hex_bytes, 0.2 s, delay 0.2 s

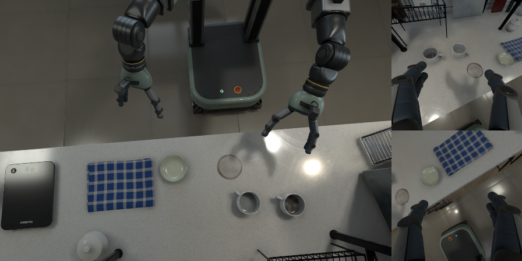R -167 772 264, -4 89 -46, -91 16 39, 115, tips 0 -66 149, 12 67 149, -12 67 149. L 265 747 157, -29 64 -71, -94 -5 34, 112, tips 0 64 148, 12 -65 149, -12 -65 149. Camera 949, 0 97 24, 100 0 0

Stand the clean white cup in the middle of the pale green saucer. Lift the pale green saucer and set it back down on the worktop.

8466B49CC8339046B516880083F8188007EC8148007EC8148138F59FB94E7EC6E121F8007E08018008147FB8008147FB
